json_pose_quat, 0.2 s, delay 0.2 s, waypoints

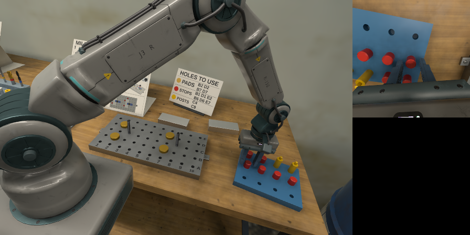R 399 -458 50, 1 0 -100, -10 100 0, 36. Base. Camera -131 -283 552, 80 15 -58, 25 -96 9
{"arm": {"position": [0.399, -0.458, 0.050], "rotation": [0.003, -0.049, 0.999, 0.000], "gripper": 0.036}, "base": [0.000, 0.000, 0.000]}

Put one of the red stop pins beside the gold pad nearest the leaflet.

{"arm": {"position": [0.399, -0.459, 0.047], "rotation": [0.004, -0.052, 0.999, -0.002]}, "base": [0.000, 0.000, 0.001]}
